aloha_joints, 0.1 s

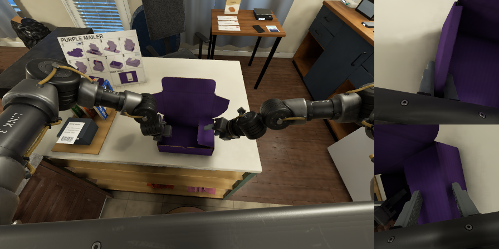R joints 75 44 -110 120 -24 -33 -24, 490 -138 94, 42 48 -77, -13 -81 -57, 52. L joints 83 11 -122 98 -52 -32 -14, 528 94 24, 38 -5 -93, -14 -99 0, 8. Torso joints 795. Base. Camera 121 -4 680, 57 -3 -82, -6 -100 0
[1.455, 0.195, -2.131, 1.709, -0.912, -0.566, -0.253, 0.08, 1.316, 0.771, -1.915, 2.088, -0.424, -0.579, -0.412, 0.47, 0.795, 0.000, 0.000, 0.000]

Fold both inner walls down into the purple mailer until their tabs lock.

[1.441, 0.189, -2.141, 1.711, -0.896, -0.616, -0.248, 0.04, 1.316, 0.771, -1.915, 2.085, -0.424, -0.576, -0.412, 0.47, 0.794, 0.000, 0.000, 0.001]
